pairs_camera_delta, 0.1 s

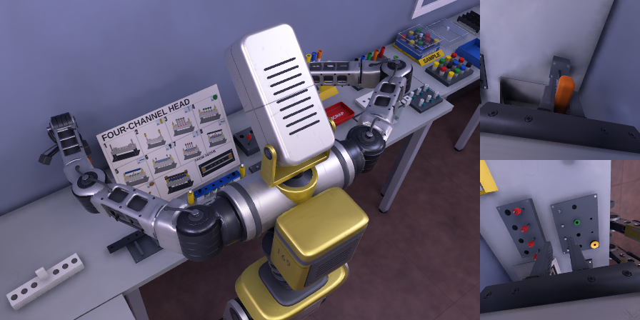R 150 -120 1480, -3 65 76, 56 64 -52, 27. L -492 40 1382, -3 65 76, -56 -64 53, 15. Base. Camera 1216, 3 -65 -76

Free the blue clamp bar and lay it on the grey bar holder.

R: position x=+0 y=+0 z=+0 rotation rx=-0.1 ry=+0.0 rz=+0.0 | L: position x=+0 y=+3 z=+3 grip=-15 | base forward=+0 left=+0 turn_left=+0.0
